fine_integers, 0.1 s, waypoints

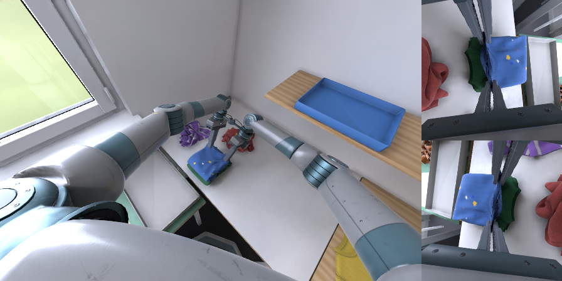R 572 76 860, -35 32 -88, 79 -41 -46, 7. L 632 190 861, -46 11 -88, -79 41 46, 7. Base. Head 18 52. Camera 129 24 1593, 58 19 -79, 31 -95 0
57241,7624,86036,-22914,-13471,1978,684,63235,18996,86056,14590,-23298,-4921,706,0,0,0,3151,9093

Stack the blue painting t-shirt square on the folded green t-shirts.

57330,7616,85897,-22877,-13452,2014,548,63378,18943,85861,14580,-23229,-5080,511,1,-2,-2,3172,9059
